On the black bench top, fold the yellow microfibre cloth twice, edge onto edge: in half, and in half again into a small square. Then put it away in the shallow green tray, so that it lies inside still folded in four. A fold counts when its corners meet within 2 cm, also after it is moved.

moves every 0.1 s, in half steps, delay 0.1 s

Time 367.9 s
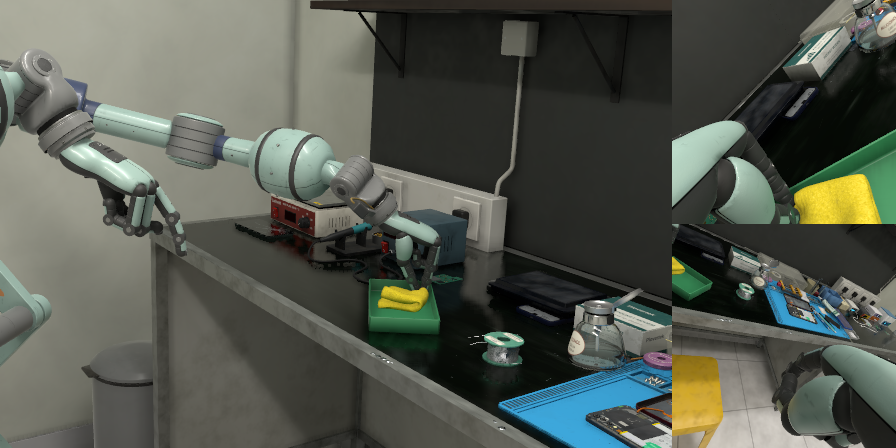C514 R438568490500600500599500488000t533578594i529609621m505540564r490538559e364529425 L540605591512599501401512494000t515461625i516447626m506455563r490456555e434551627

Lt501488496i502512496m500500501r500501501
Lt501496498i501503498m500501505r500502504
L490496502t500505499i499493499m500499507r500502507
Lt501508500i499489500m500501509r500500507
Lt500508500i498488499m500501507r500501506
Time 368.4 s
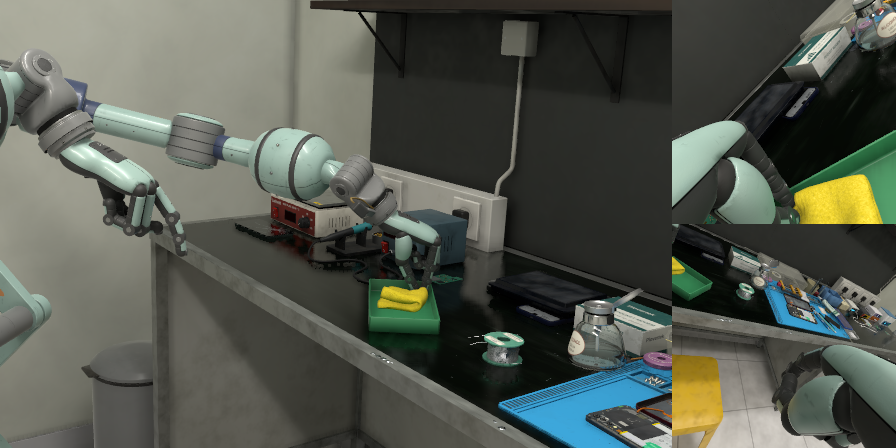C514 R438568490500600500599500488000t533578594i529609621m505540564r490538559e364529425 L540605591512599501401512494001t515465624i516443625m506456570r490459562e434551627

Lt500505501i499493500r500501504
Lt500501500
hold
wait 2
L491496504i500501500
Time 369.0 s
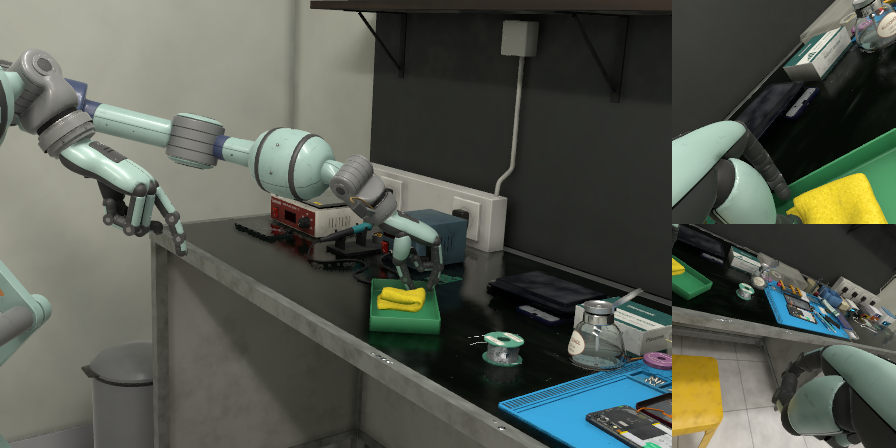C514 R438568490500600500599500488000t533578594i529609621m505540564r490538559e364529425 L540605591512599501401512494007t515469624i515437625m507457574r490460566e434551627

L490496506
L490496508
L490494508
L492492506i500499500
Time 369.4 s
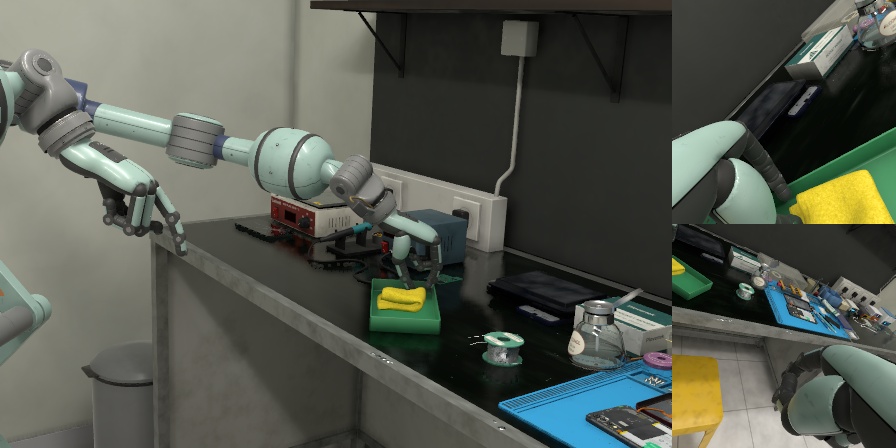C514 R438568490500600500599500488000t533578594i529609621m505540564r490538559e364529425 L540605592512599501401512494007t515469624i515438625m507457574r490460566e434552629

L492492506
L491484510
L489474515
L486468519499506498500
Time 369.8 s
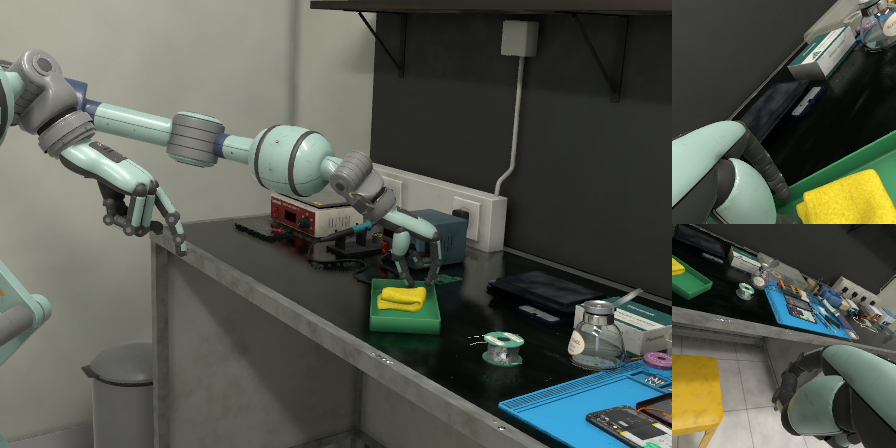C514 R438568490500600500599500488000t533578594i529609621m505540564r490538559e364529425 L540602594512599501401512494007t515469624i515437625m507457574r490460566e433551631

L482470520499514498500
L481478523497522499500e496496517
L479488524497530499500e495498519
L480496525497534497500
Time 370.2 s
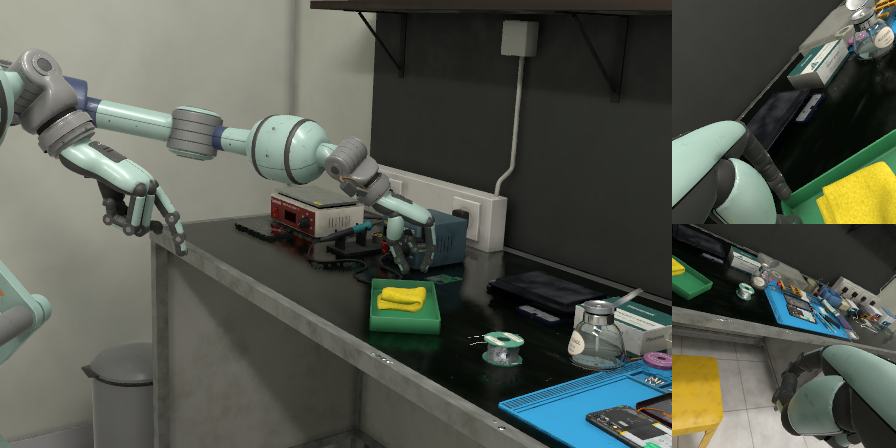C514 R438568490500600500599500488000t533578594i529609621m505540564r490538559e364529425 L537598598513599498401513509007t515469624i515437625m507457574r490460566e431549641

L479500524497536497500
L479500524496538495500
L479500524498538494500
L481500523498536496500
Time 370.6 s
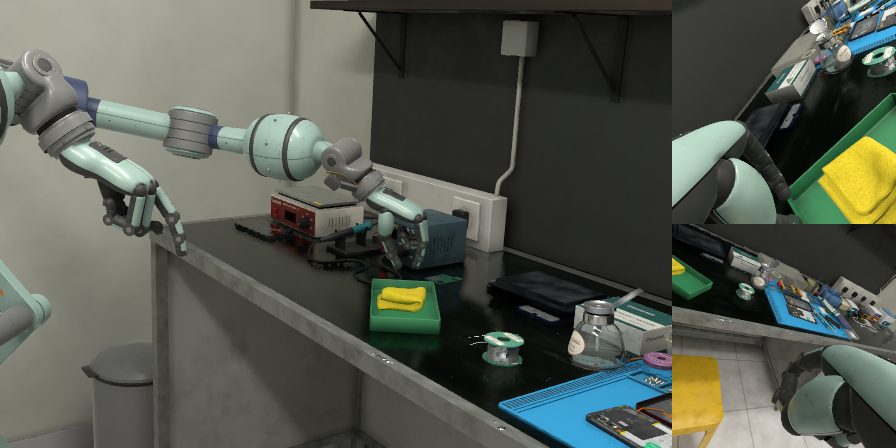C514 R438568490500600500599500488000t533578594i529609621m505540564r490538559e364529425 L534599603515599493408517535007t515469624i515437625m507457574r490460566e427551650

L481498523497538497500
L479498524496538495500
L479498524498538494500
L479500524498538496500
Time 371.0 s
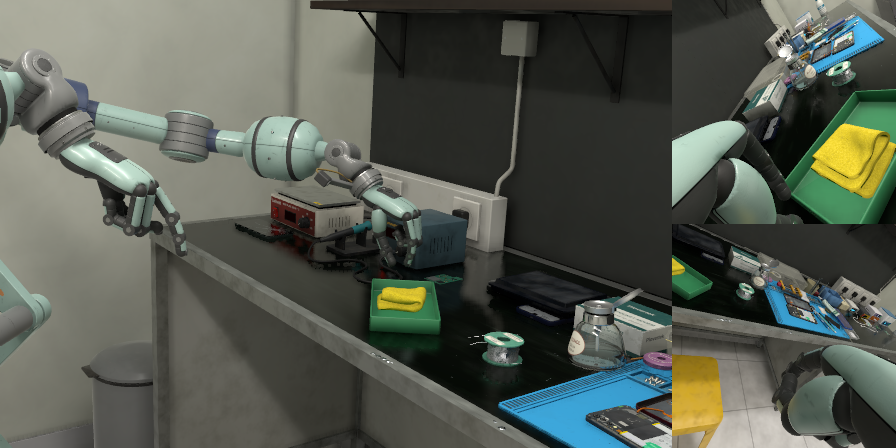C514 R438568490500600500599500488000t533578594i529609621m505540564r490538559e364529425 L531599608515598487421520558007t515469624i515437625m507457574r490460566e425554652

L479498522498538496500
L479500522498536496500
L479498522498534496500
L478496515497530497500
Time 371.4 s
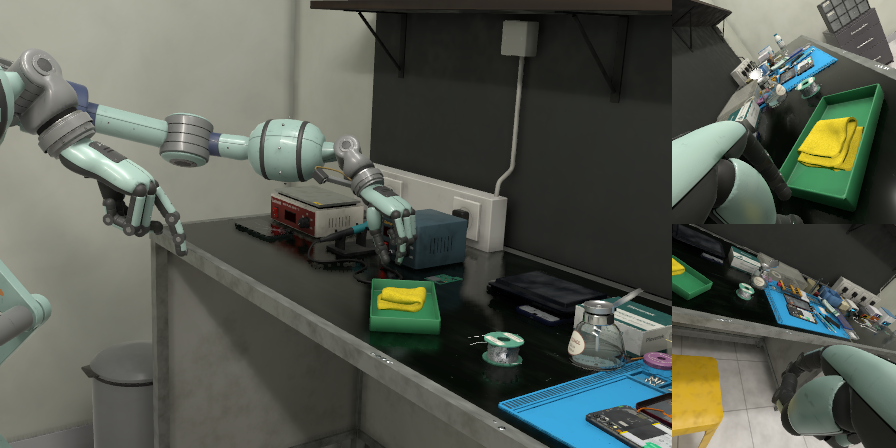C514 R438568490500600500599500488000t533578594i529609621m505540564r490538559e364529425 L529599613513597482439522576007t515469624i515437625m507457574r490460566e427555649

L480496510497522497500
L482496503499512498500
hold
hold
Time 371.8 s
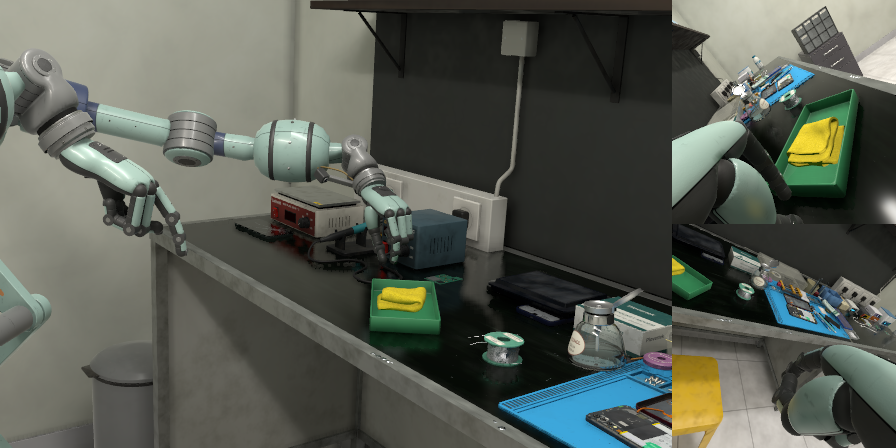C514 R438568490500600500599500488000t533578594i529609621m505540564r490538559e364529425 L528599614512597479448524582007t515469624i515437625m507457574r490460566e428553646

hold
hold
L489492500502496499500t500504500i500496500
L486488497503490501500t500508500i500493500
L479482496503482503500t500510500i500490500
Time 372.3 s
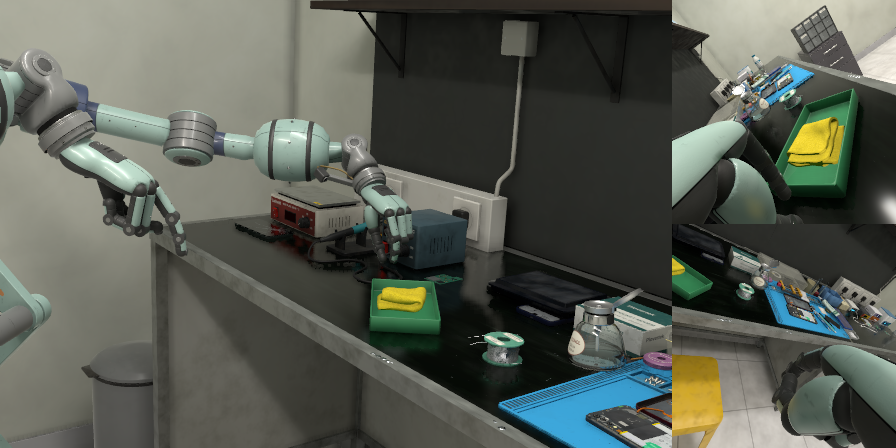C514 R438568490500600500599500488000t533578594i529609621m505540564r490538559e364529425 L528599614513597480446523581010t515471624i515435625m507457574r490460566e427554648

L474478495506476504500t500511500i500489500
L474474494507472506500t500511500i500489500e492486527
L474472489507470506500t500512500i499489500
L474470489507468506500t500508500
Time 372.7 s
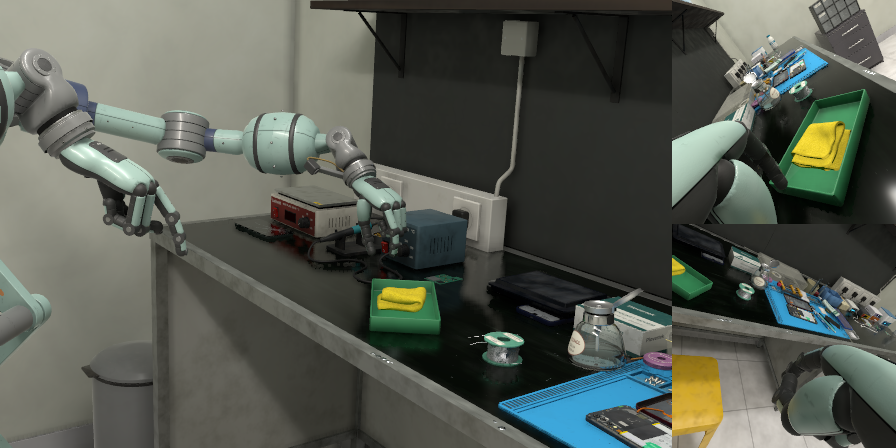C514 R438568490500600500599500488000t533578594i529609621m505540564r490538559e364529425 L523595613512598487432518571030t515484624i515421625m506457574r490460566e422552660

L474470489506468508500i500496500
L476472490505470507500
L477476492505474507500
L482480494504482505500
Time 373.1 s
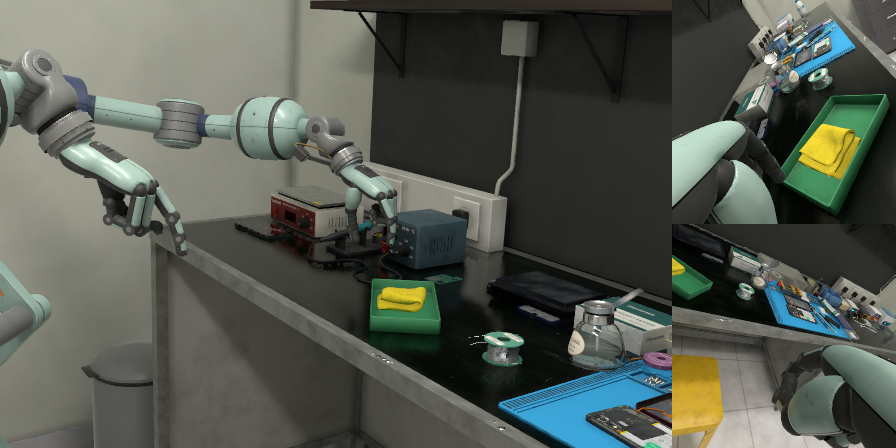C514 R438568490500600500599500488000t533578594i529609621m505540564r490538559e364529425 L519589611509599493417511555039t515490624i515416625m506457574r490460566e419547665

L488486496503488503500
hold
hold
hold
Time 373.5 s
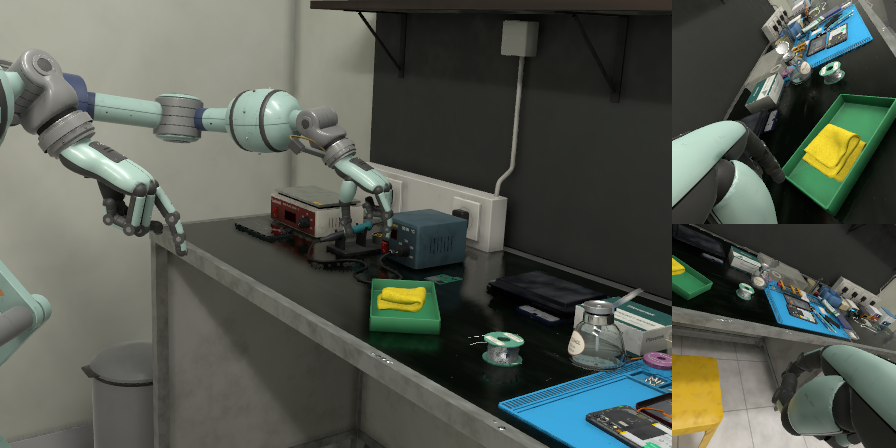C514 R438568490500600500599500488000t533578594i529609621m505540564r490538559e364529425 L517587610508600496413509549039t515490624i515416625m506457574r490460566e419546665

hold
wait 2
L496498500500498500500
hold
hold
